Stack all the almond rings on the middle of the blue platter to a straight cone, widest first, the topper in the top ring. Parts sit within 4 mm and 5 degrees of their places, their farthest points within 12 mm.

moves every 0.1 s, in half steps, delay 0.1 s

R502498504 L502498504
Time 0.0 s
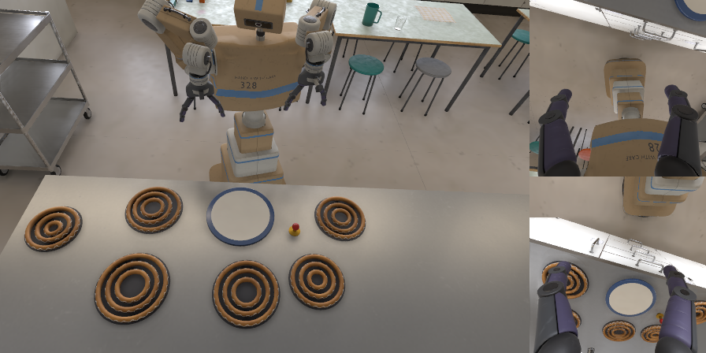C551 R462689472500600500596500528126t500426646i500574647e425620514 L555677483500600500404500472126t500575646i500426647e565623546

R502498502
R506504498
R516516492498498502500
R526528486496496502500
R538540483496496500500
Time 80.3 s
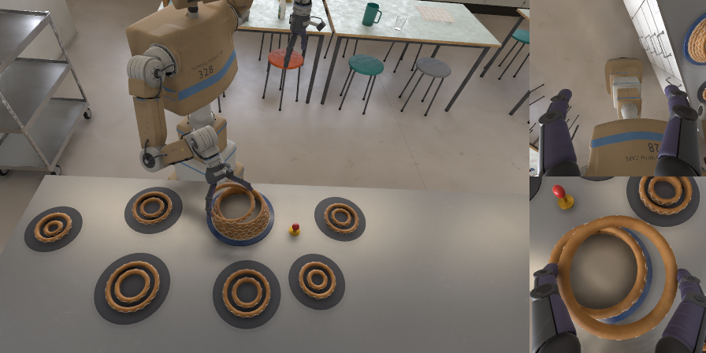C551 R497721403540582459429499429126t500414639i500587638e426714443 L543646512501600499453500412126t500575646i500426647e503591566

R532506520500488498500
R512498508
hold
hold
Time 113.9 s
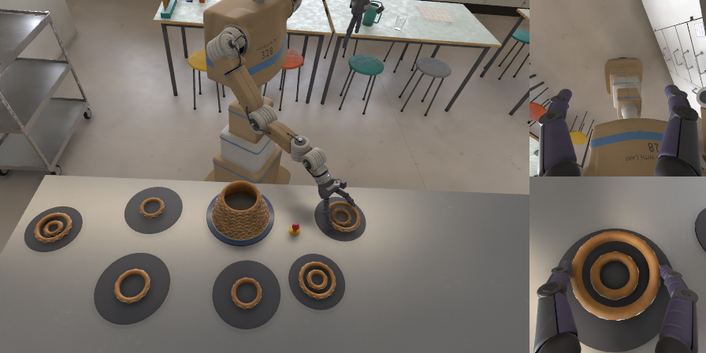C551 R594737407552567447429500430121t500429647i500566647e516701488 L601646555501600499452500412126t500575646i500426647e562591609

R452418505500514500500e480514500
R430422503500516500500
R414432503500518500500
R406442503500518500500
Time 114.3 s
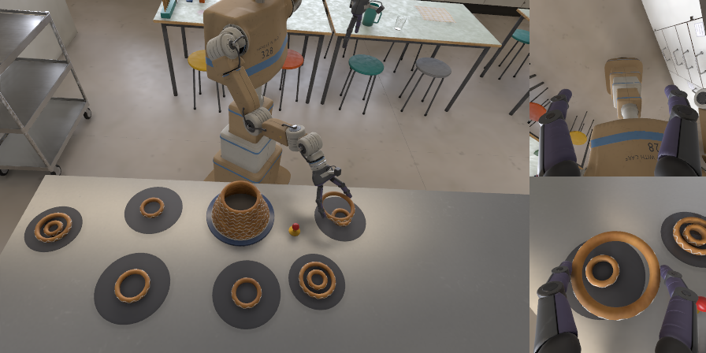C551 R581722408546567442422500438121t500429647i500566647e510706489 L601646555501600499452500412126t500575646i500426647e562591609

R402452502500518500500
R402458500500518500500
R398462500500518500500
R394466500500518500500
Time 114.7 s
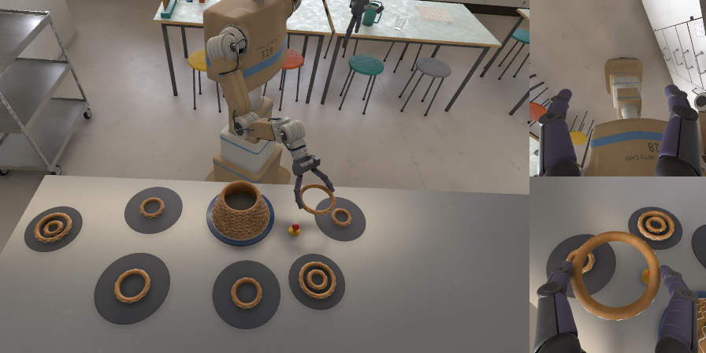C551 R560714408539567437415501448121t500429647i500566647e498710487 L601646555501600499452500412126t500575646i500426647e563591609

R392470500500518502500
R394472500500518502500
R392476500500518500500
R392478500500518500500
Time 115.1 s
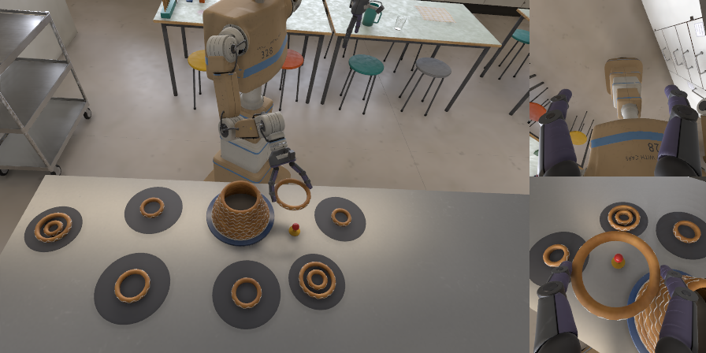C551 R538709407531567433409501459121t500429647i500566647e485712485 L601646555501600499452500412126t500575646i500426647e563591609

R392482500500518502500
R392484498500518502500e452506507
R392490500500518502500e460510513
R392494500500518500500
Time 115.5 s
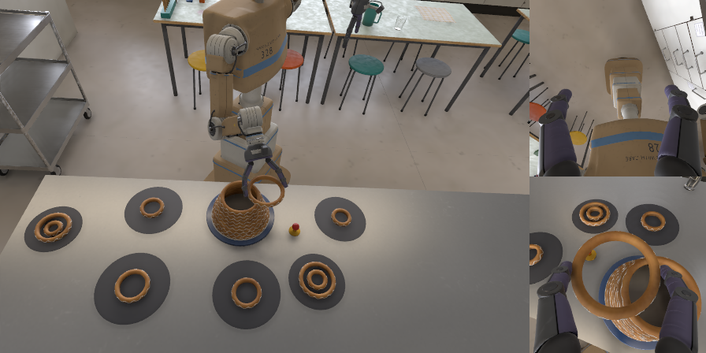C551 R515706407523567429405501470121t500429647i500566647e475714487 L601646555501600499452500412126t500575646i500426647e563591609

R412504501500516500500
R436510501500514502500
R464508499
R486502500
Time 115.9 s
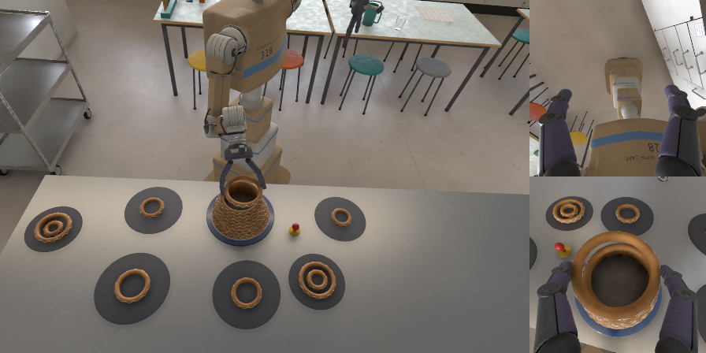C551 R501708407516567428402501478121t500429647i500566647e471716491 L601646555501600499452500412126t500575646i500426647e563591609

hold
hold
R498512504
R496526504
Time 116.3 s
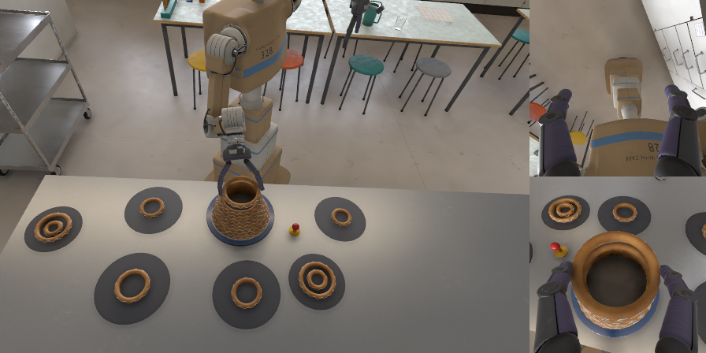C551 R501710407516567428402500479121t500429647i500566647e471717492 L601646555501600499452500412126t500575646i500426647e563591609

R498526504
R500516504t500510503i500485503
Rt500503501i500495501
Rt500499500i500501500
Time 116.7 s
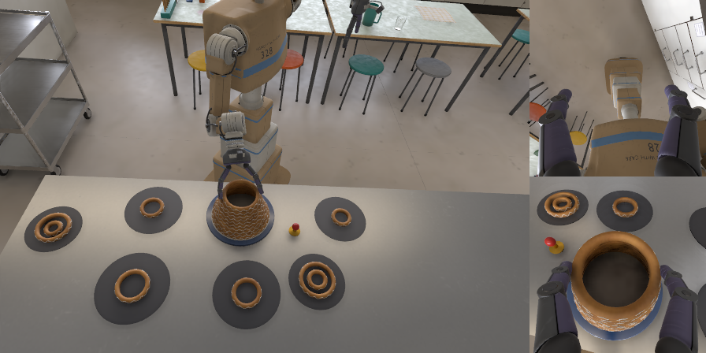C551 R501714407516567428402500479121t500428647i500567647e473719495 L601646555501600499452500412126t500575646i500426647e563591609

Rt500497499i500503500
Rt500495498i500505500
Rt500493496i500510497
Rt500495497
Rt500498499i500505498
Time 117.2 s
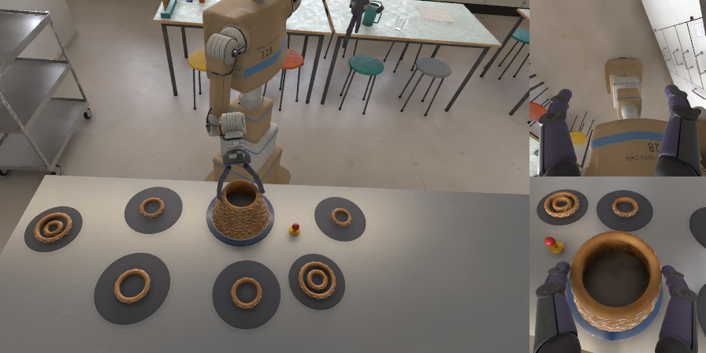C551 R501714407516567428402500479126t500422644i500574646e473719495 L601646555501600499452500412126t500575646i500426647e563591609

Ri500502499
hold
hold
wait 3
R500478502t500505502i500498501
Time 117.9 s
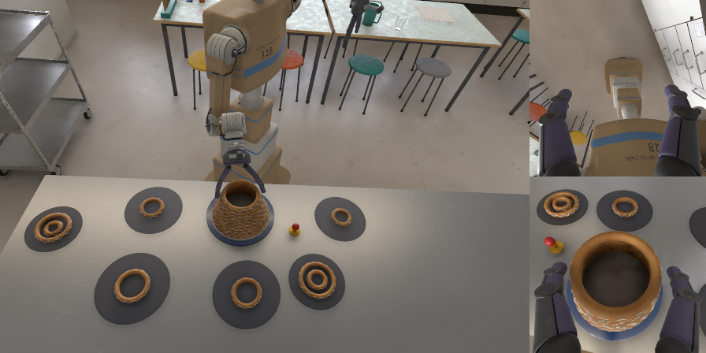C551 R501714407516567428402500479126t500421644i500578644e473719495 L601646555501600499452500412126t500575646i500426647e563591609

R504458498500498500500t500510504i500491504
R524454480504496502500t500505502i500498501
R547460463508494502500t500507503i500490504
R563472449510492502500t500497499i500501500
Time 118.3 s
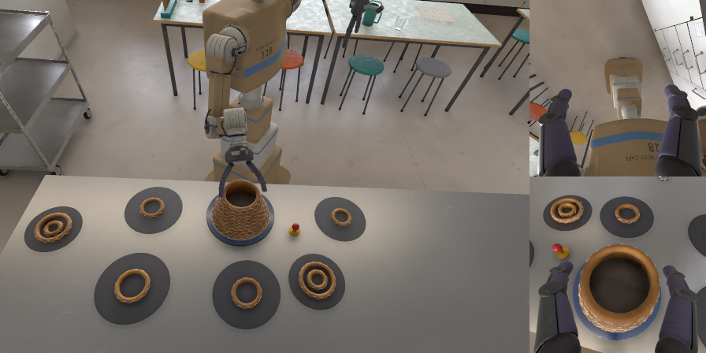C551 R506707402517570430403500476126t500428647i500573647e475713485 L601646555501600499452500412126t500575646i500426647e563591609

R573484441510490502500
R575496441510490502500
R575504443510490502500
R573512443508490502500
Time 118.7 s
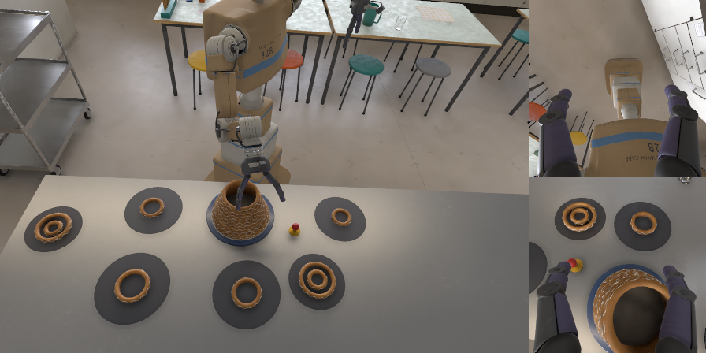C551 R521706389519576438405500470126t500426646i500574647e489704474 L601646555501600499452500412126t500575646i500426647e563591609

R571522445508490502500
R569538451508490502500
R557550461508490502500
R540554475506490502500
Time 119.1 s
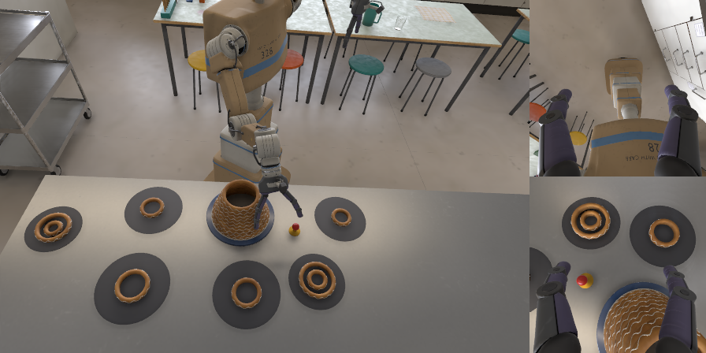C551 R535714378521580444407500464126t500425646i500574647e501694469 L601646555501600499452500412126t500575646i500426647e562591609

R520548490504494502500
R508528500502496500500
hold
hold
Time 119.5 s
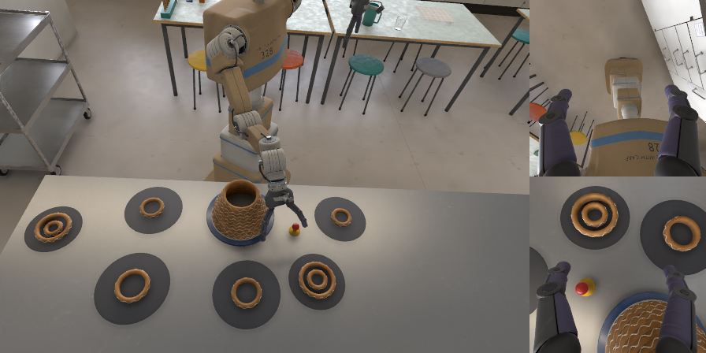C551 R538721377523582447408500461126t500425646i500574647e503692469 L601646555501600499452500412126t500575646i500426647e562591609

hold
B501499500
B505493504
B513481511
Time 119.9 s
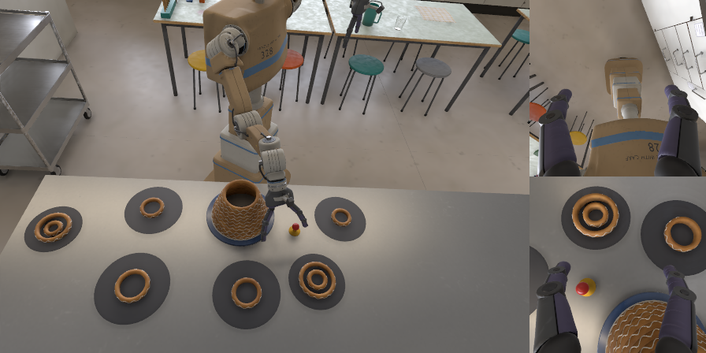C551 R539721376523582447408500460126t500425646i500574647e504692468 L601646555501600499453500412126t500575646i500426647e563591608

B522469517
B529461522
B532457524
B531457524
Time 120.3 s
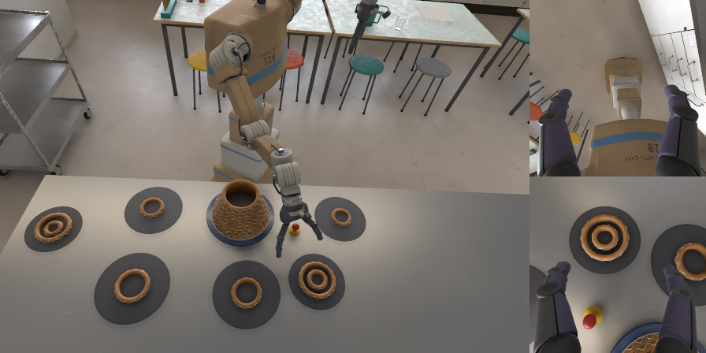C551 R555722359526582449411500455126t500425646i500574647e514692449 L606646540501600500458500409126t500575646i500426647e564592592

B526463521
B518474514
B510487507
hold
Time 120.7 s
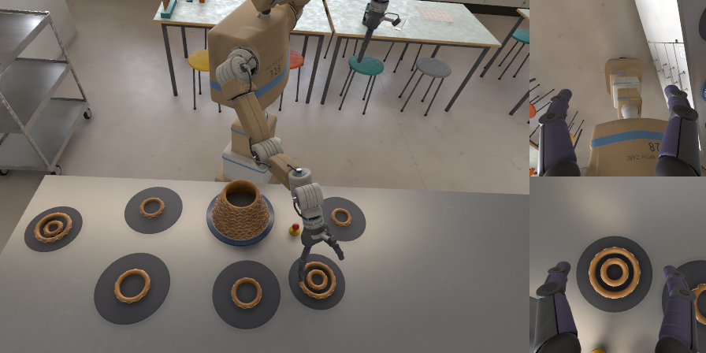C551 R566722347528582450413500451126t500425646i500574647e521693436 L609646531501600500462500408126t500575646i500426647e565590582

hold
hold
hold
hold
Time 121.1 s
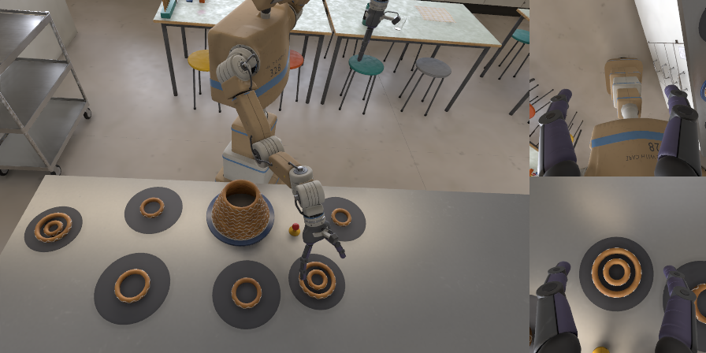C551 R566721348528582450413500451126t500425646i500574647e522692436 L609646532501600499462500407126t500575646i500426647e565591581

hold
hold
hold
hold
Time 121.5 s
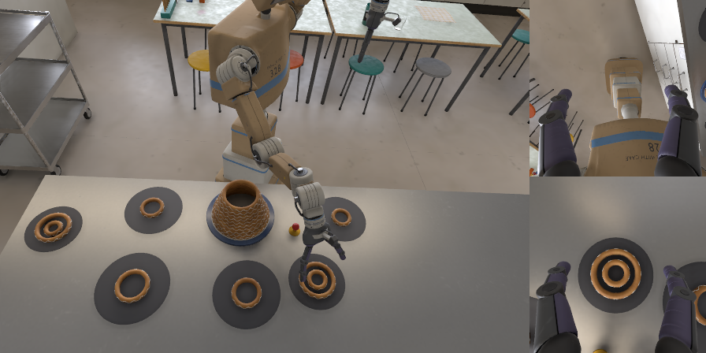C551 R566721348528582450413500451126t500425646i500574647e522692436 L609646532501600499462500407126t500575646i500426647e565591581

hold
R498520502
R498544504
R500558506
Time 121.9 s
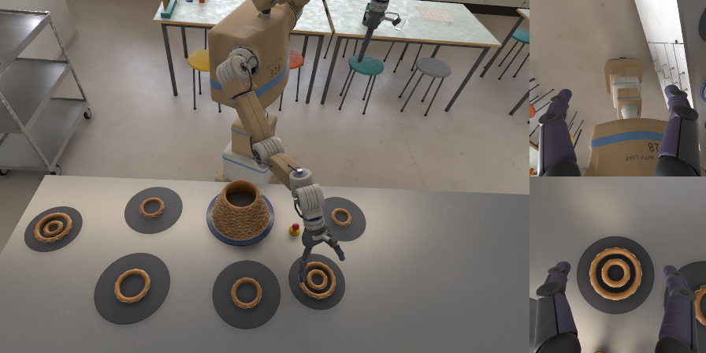C551 R566726348528582450413500451126t500425646i500574647e522694437 L609646531501600499462500407126t500575646i500426647e565591581

R500560504
R498558504
R498550504
R498540504
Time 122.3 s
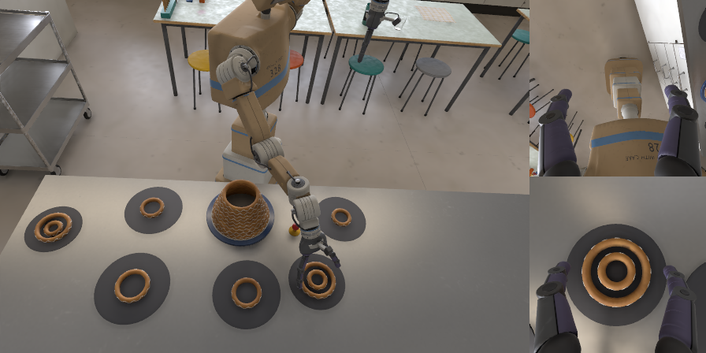C551 R567739348528582450413500451126t500425646i500574647e522696439 L609646532501600499462500407126t500575646i500426647e565591581

R498530504t500505500i500494500
R498518504t500513500i500488500
hold
Rt500505501i500500501
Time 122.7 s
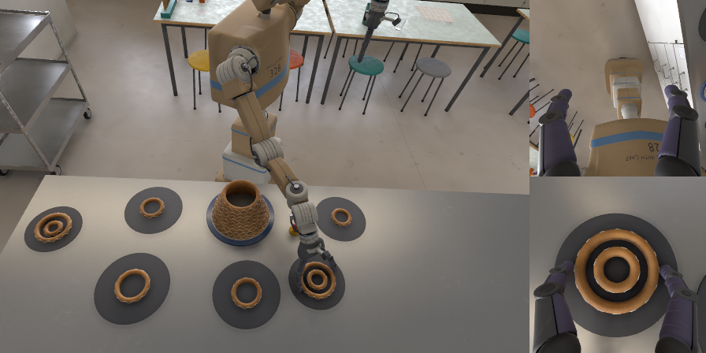C551 R567744348528582450413500451117t500433646i500567646e522696439 L609646532501600499462500407126t500575646i500426647e565591581

R498496504t500503502i500492503
Rt500507504i500481505
Rt500510503i500475504
Rt500511503i500478504
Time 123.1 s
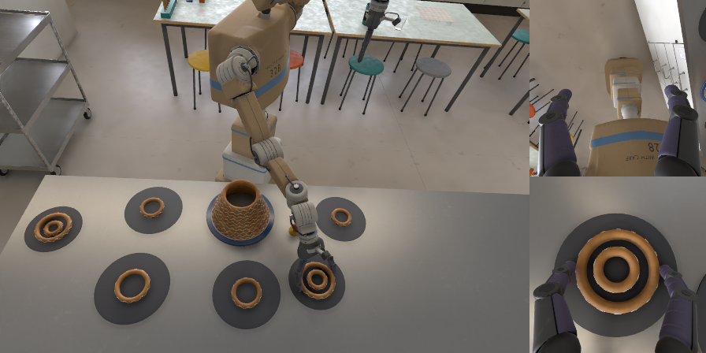C551 R566744348528582450413500451115t500433647i500565648e522696439 L609646532501600499462500407126t500575646i500426647e566591581

Rt500514502i500478503
Ri500479502
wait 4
R500480504
R500458506
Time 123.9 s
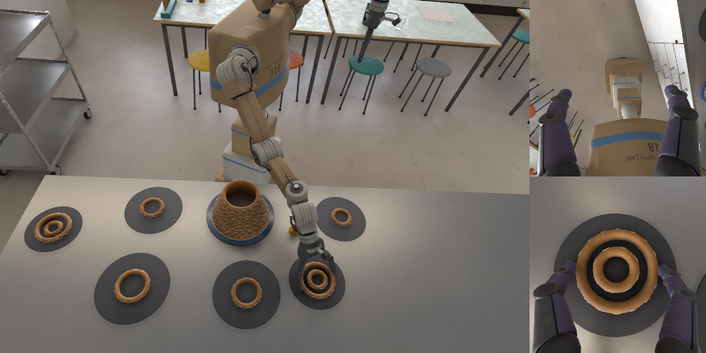C551 R567743348528582450413500451113t500434647i500564648e522696439 L609646532501600499462500407126t500575646i500426647e566591581

R504434512500494500500
R510422522500488500500
R523418542500484500500
R535420561500482500500
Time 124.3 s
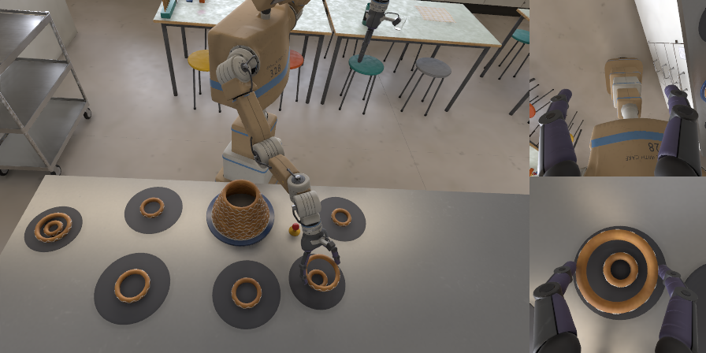C551 R569729352532582452417500445113t500434647i500564648e522697440 L609646532501600499462500407126t500575646i500426647e565591581

R543432575500482500500
R547442579500482500500
R551450585502482500500
R553454587502482500500
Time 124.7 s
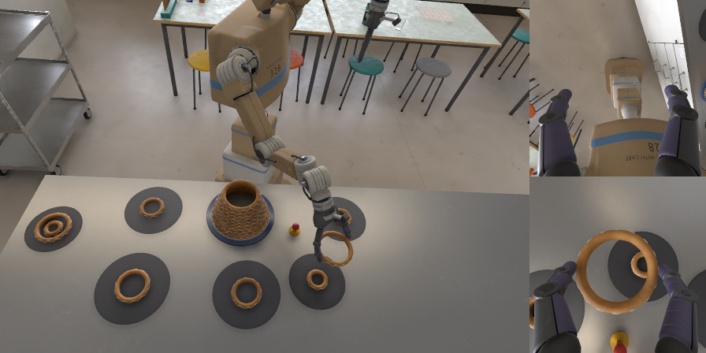C551 R579717368537582456424500435113t500434647i500564648e524699444 L609646532501600499462500407126t500575646i500426647e565591581

R553462589500480500500
R555464591500480500500
R555468591502482500500
R555472591502482500500
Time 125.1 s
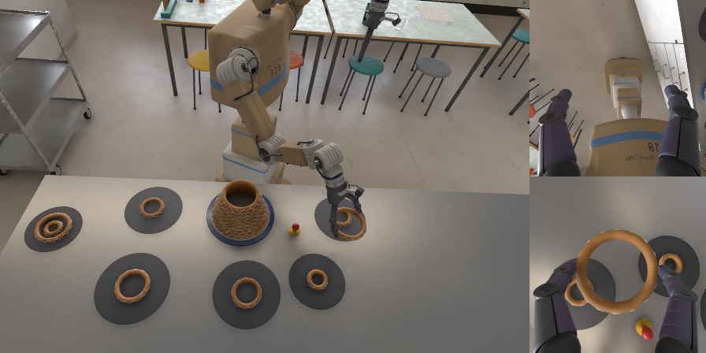C551 R591710387543582462434500425113t500434647i500564648e527700448 L609646532501600499462500407126t500575646i500426647e565591581

R555474591500482500500
R557476593500480498500
R557476593502480498500
R555480589502482500500
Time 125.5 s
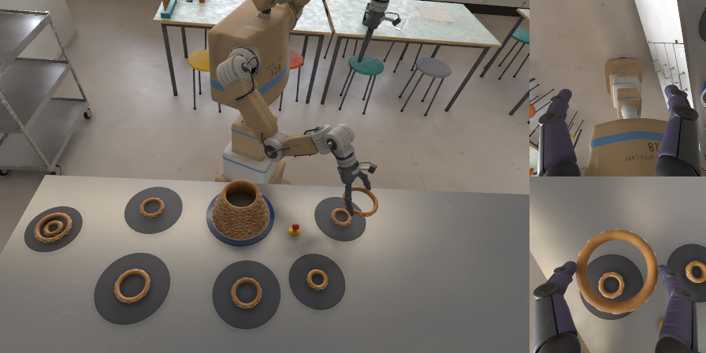C551 R603705405548582468445500417113t500434647i500564648e532700453 L609646532501600499462500407126t500575646i500426647e565591581

R555482593500482500500
R555486593500480500500
R555490591500480498500
R553496587500482498500
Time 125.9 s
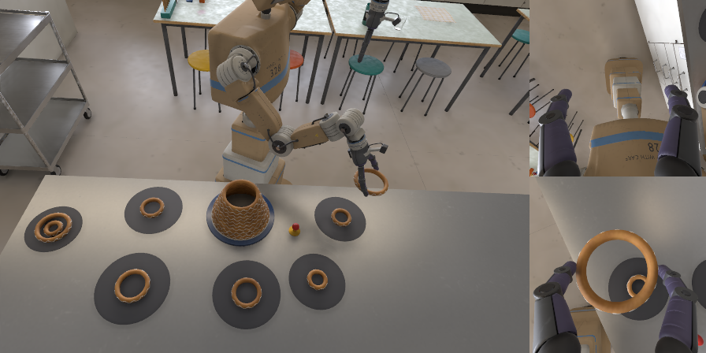C551 R615703425551582475456499410113t500434647i500564648e537698459 L609646532501600499462500407126t500575646i500426647e565591581

R543502573500486500500
R529510552502488500500
R516508532
hold
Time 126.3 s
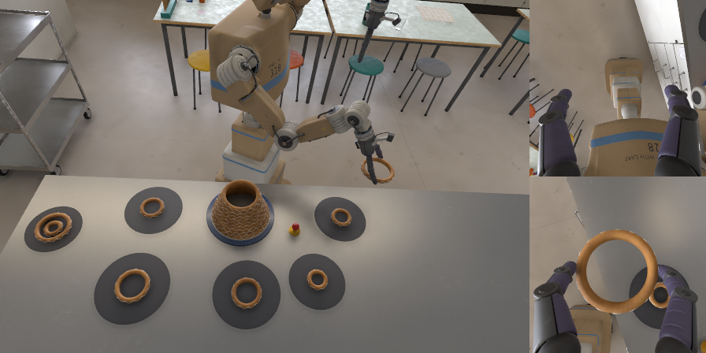C551 R623705436553582480464500407113t500434647i500564648e540698465 L610646532501600499462500407126t500575646i500426647e565591581

hold
hold
hold
hold
B496497497
